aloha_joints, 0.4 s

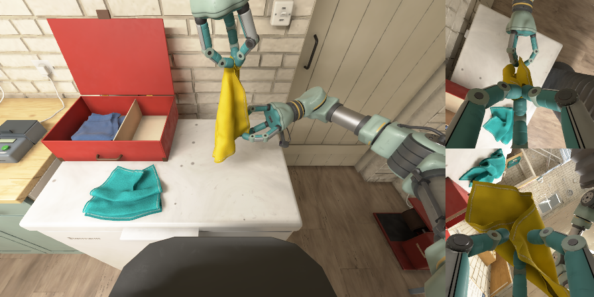R joints 72 36 -80 71 -48 91 29, 502 -58 231, -37 92 -14, -51 -8 86, 25, tips 0 -24 144, 17 10 143, -16 10 143. L joints 129 16 -97 85 -84 96 -85, 481 -22 439, 14 -26 -96, -58 -80 13, 1, tips 0 10 143, 8 -1 142, -7 -4 142. Torso joints 418. Base. Head 0 48. Camera 106 -1 601, 66 0 -75, 0 -100 0
[2.251, 0.274, -1.697, 1.485, -1.473, 1.677, -1.479, 0.01, 0.000, 0.010, 0.143, 0.008, -0.001, 0.142, -0.007, -0.004, 0.142, 1.256, 0.626, -1.396, 1.241, -0.831, 1.594, 0.506, 0.18, 0.000, -0.024, 0.144, 0.017, 0.010, 0.143, -0.016, 0.010, 0.143, 0.418, 0.000, 0.000, 0.000, 0.001, 0.839]

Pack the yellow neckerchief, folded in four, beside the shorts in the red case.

[2.251, 0.273, -1.698, 1.485, -1.474, 1.677, -1.479, 0.10, 0.000, -0.008, 0.131, -0.015, 0.008, 0.124, 0.016, 0.009, 0.124, 1.256, 0.626, -1.396, 1.241, -0.831, 1.594, 0.506, 0.14, 0.000, -0.021, 0.145, 0.016, 0.009, 0.145, -0.016, 0.009, 0.145, 0.418, 0.000, 0.000, 0.000, 0.001, 0.838]
